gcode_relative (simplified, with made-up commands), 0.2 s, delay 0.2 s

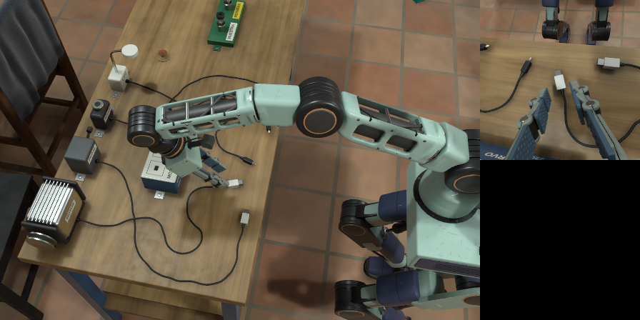R 573 24 66, -48 -18 -86, -35 94 0, 34. Base. Camera 412 605 1107, 10 -52 -85, -99 -17 -1

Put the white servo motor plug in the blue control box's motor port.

G91 G1 X-6.8 Y-2.7 Z-14.4 A-0.8 B2.0 C-0.2 S34.5
